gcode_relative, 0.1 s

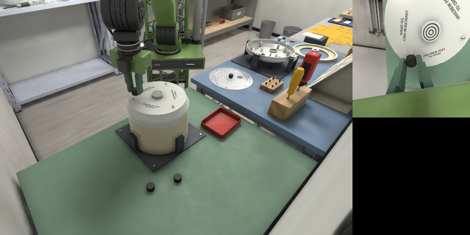R 778 -114 203, 0 0 -100, 47 88 0, 24. Base. Camera 1347 -14 585, -75 4 -66, 5 100 0

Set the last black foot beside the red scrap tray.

G91 G1 X5.9 Y21.0 Z1.1 A0.0 B-0.1 C-6.8 S14.6
